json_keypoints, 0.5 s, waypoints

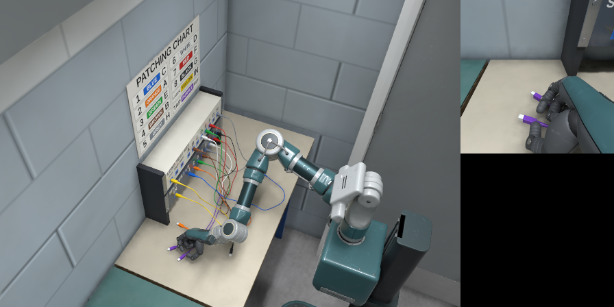R 553 102 13, 28 51 -81, 93 -35 10, 6, tips 17 32 107, 18 62 108, 7 44 74, -10 40 66, -22 39 59. Base. Camera 146 774 1345, 25 -65 -72, -92 -39 4
{"arm": {"points": [519.7, 40.5, 110.0, 541.2, 106.8, 11.4, 565.2, 97.8, 13.9], "thumb": [17.3, 32.2, 106.5], "index": [18.2, 62.1, 107.8], "middle": [6.6, 43.8, 73.9], "ring": [-9.8, 40.2, 66.0], "little": [-21.6, 38.8, 59.2]}, "base": [0.0, 0.0, 0.000]}

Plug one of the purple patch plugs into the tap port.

{"arm": {"points": [521.2, 45.8, 95.5, 542.7, 112.2, -3.0, 567.0, 102.8, -0.5], "thumb": [17.4, 32.1, 106.6], "index": [18.2, 62.5, 107.8], "middle": [6.6, 43.9, 74.0], "ring": [-9.9, 40.2, 66.1], "little": [-21.0, 38.9, 59.0]}, "base": [-0.1, 0.0, 0.000]}
